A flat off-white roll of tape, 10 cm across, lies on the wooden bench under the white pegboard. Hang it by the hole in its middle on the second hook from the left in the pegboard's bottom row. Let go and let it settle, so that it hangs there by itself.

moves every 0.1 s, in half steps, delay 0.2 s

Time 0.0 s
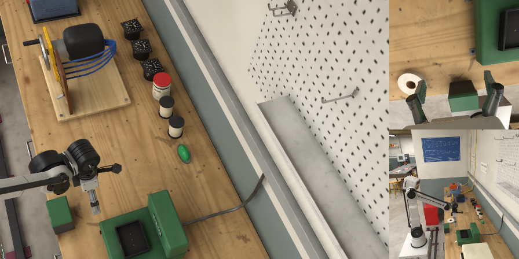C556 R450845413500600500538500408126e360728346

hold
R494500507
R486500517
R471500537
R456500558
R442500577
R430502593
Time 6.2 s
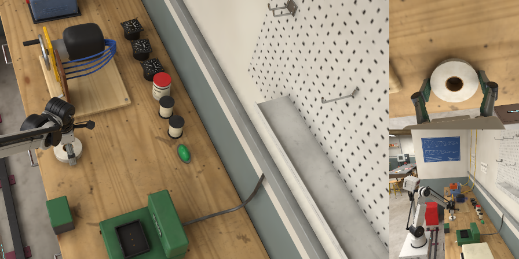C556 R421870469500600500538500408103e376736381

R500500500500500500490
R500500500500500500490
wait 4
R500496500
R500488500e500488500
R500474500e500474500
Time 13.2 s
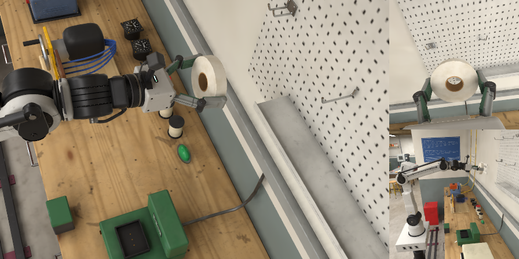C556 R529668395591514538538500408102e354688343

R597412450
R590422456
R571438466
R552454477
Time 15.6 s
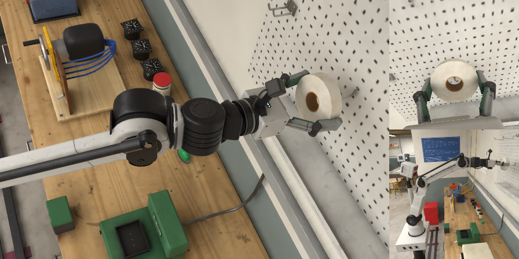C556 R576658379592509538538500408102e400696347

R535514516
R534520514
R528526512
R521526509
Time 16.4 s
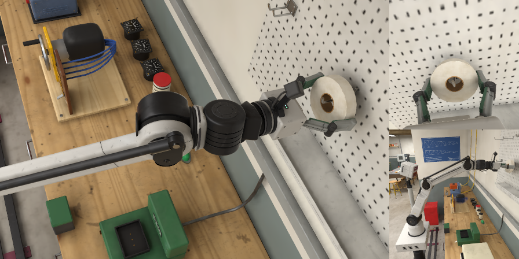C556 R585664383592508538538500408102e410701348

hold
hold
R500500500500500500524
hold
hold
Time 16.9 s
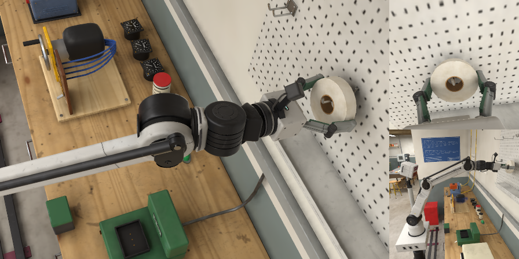C556 R586664383592509538538500408102e410701348

hold
hold
hold
R495500497
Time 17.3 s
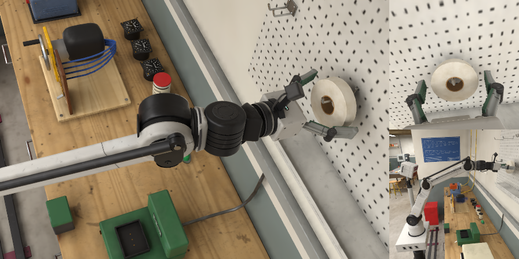C556 R586664383592509538538500408126e410701348

R487500495
R470500487
R455500482
R436500474
R419500466
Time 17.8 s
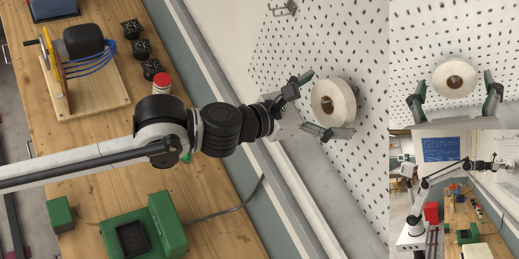C556 R582664381592509538538500408126e405698348

R402500460
R391500456
R389500455
R399500457
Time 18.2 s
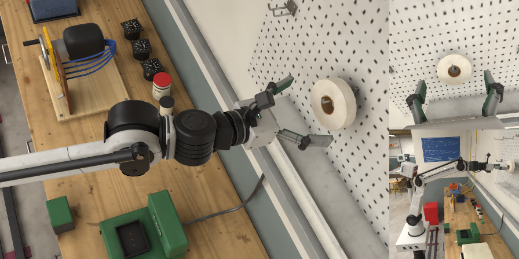C556 R568664376592508538538500408126e388692345

R418500465
R438500474
R461500483
R479500491
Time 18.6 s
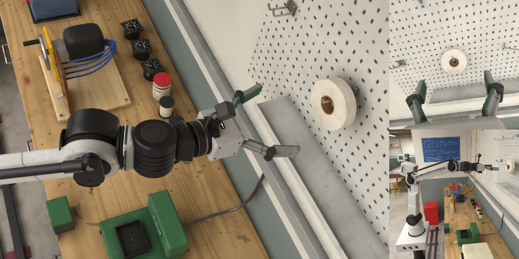C556 R555664370592508538538500408126e375689344

hold
hold
hold
hold
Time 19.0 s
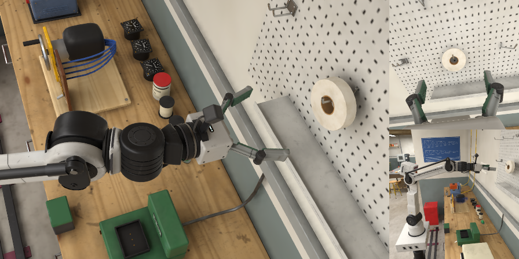C556 R551664368592509538538500408126e370688344

hold
hold
hold
hold
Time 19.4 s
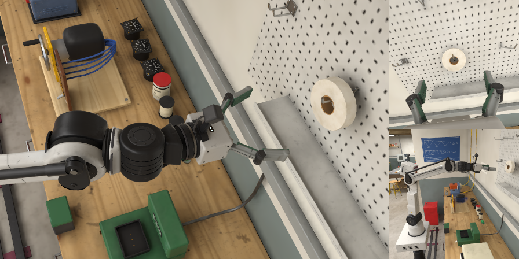C556 R551664368592509538538500408126e370688344

hold
hold
hold
hold
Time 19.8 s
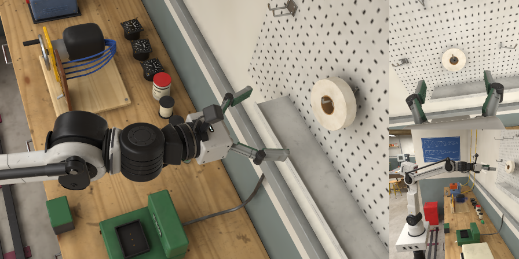C556 R551664368592509538538500408126e370688344

done
